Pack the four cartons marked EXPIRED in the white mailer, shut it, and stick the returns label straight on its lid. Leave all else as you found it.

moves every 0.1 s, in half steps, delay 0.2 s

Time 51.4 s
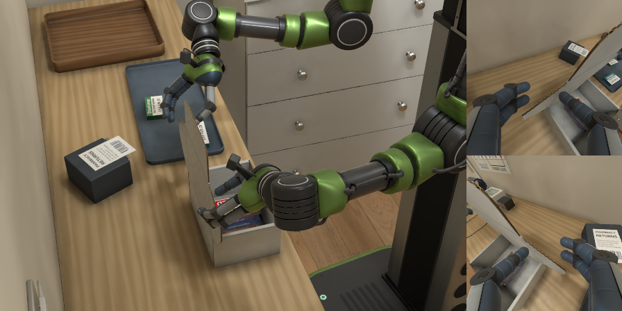C540 R470726550458562433419508559049t500467645i512533647m488533646e565699606 L488726485428561533536492593045t500532645i512470647m488470647e596697495

R512500501505536472500t500499500i500499500m500499500 L510500507511464474500
R514500500505538475500 L513500506510462475500
R516500501505538475500 L514498507509460477500
R517500500506540477500 L513500509508460478500
R516502499505542479500 L512502511506458480500
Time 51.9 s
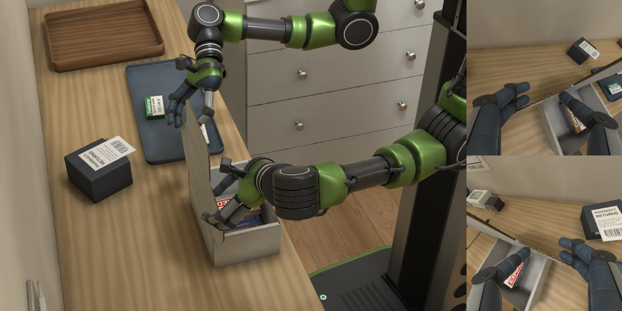C540 R471728549457572446439521576045t500469645i512531647m488531646e570699607 L490728486435572523511479597045t500532645i512470647m488469647e600698498

R517502497504542481500 L512502511507458483500
R517504497502542482500 L511502512507458483500
R515504496503544485500m500498500 L511502512506456485500m500501500
R513504495502544487500 L508504513506456487500t500500501
R515504493504544488500 L508504513505456489500
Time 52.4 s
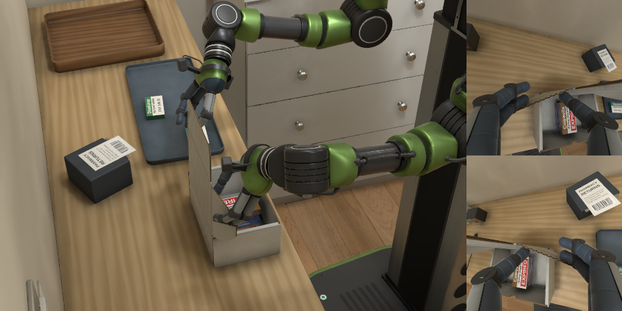C540 R474729549455581462469525592046t500469645i512531647m488532647e577699609 L492729488442581507477475594045t500532645i512470647m488469647e607699503

R516502491502544489500m500498500 L509504516505456489500m500502500
R522502486500542490500 L510502524506458492500
R528502478497538491500m500498500 L511502534507462493500
R530500470495528494500 L509500543507470497500
R529498464492520497500m500497500 L507498546508480503500
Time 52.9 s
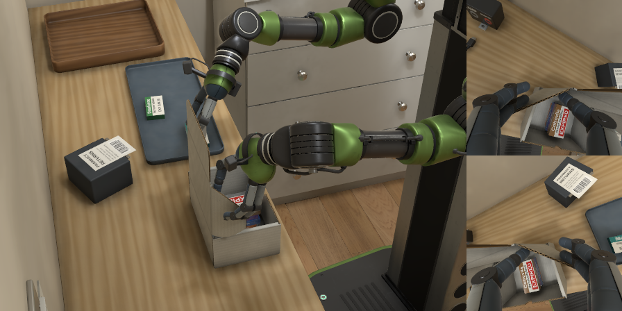C540 R478729548453586479502525597045t500469645i512531647m488531647e582698613 L494730491449586493446475580045t500531646i512470647m488469647e614699506

R527496460490510500500m500496500 L501496547507492507500
R521498459489502502500 L495498545507498507500t500500499m500504499
R513498470m500495499 L494498533505500506500
R506500485496500502500 Lm500504499
Lm500504499
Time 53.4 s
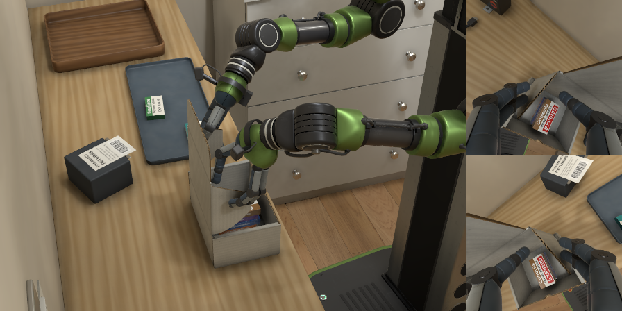C540 R483729540452585479513530594046t500469645i512531647m488532647e582698616 L494730500448585492438470572045t500531646i512470647m488468647e618699507

R503498499499500502500
hold
Lm500504500
Rt500504500i500496500m500498500 L503500502500502500500t500496500i500504500m500501500
R503500502498496503500t500505500i500495500m500499500 L504500501498506503500i500505500m500499500
